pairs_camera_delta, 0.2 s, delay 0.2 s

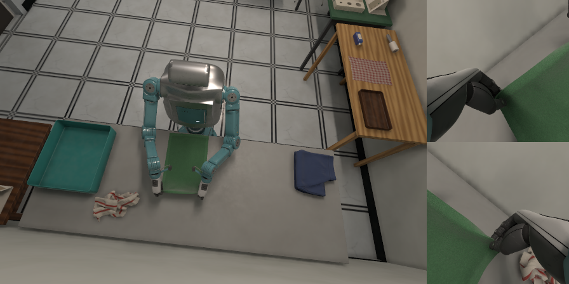R -326 306 1258, 3 46 89, -10 89 -45, 2, tips 15 38 125, 21 55 125, 4 55 125. L -83 326 1273, -17 43 89, 9 -89 45, 0, tips 17 -39 123, 21 -54 125, 4 -52 123. Base. Camera 2195, 6 -38 -92

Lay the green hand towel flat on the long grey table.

R: position x=+0 y=-1 z=+0 rotation rx=-0.1 ry=+0.0 rz=+0.0 grip=-2 thumb thumb_x=+1 thumb_y=+8 thumb_z=-3 index index_x=+0 index_y=-4 index_z=-2 middle middle_x=+0 middle_y=-3 middle_z=-1 | L: position x=+0 y=-1 z=+0 rotation rx=-0.1 ry=+0.0 rz=+0.0 grip=+1 thumb thumb_x=+0 thumb_y=-13 thumb_z=-5 index index_x=-1 index_y=+9 index_z=-3 middle middle_x=+0 middle_y=+0 middle_z=+0 | base forward=+12 left=+0 turn_left=+0.0
